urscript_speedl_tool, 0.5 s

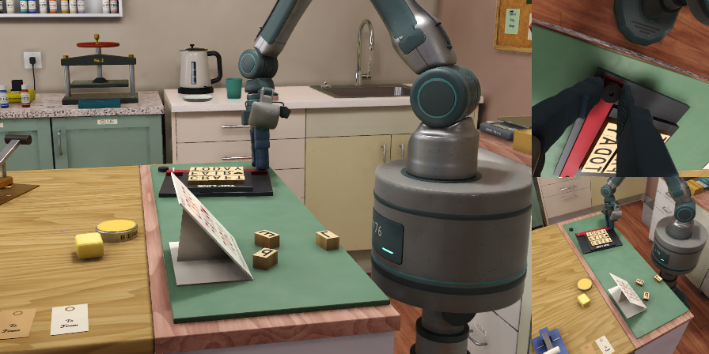R -10 381 1642, 4 98 -20, 22 -20 -95, 24. Base. Camera 429, 0 24 97, 100 0 0

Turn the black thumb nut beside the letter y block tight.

speedl(in_tool([-0.023, -0.013, -0.003, 0.00, -0.45, 2.14]), a=5)
rq_move(202)
set_base([0.000, 0.000, 0.000])
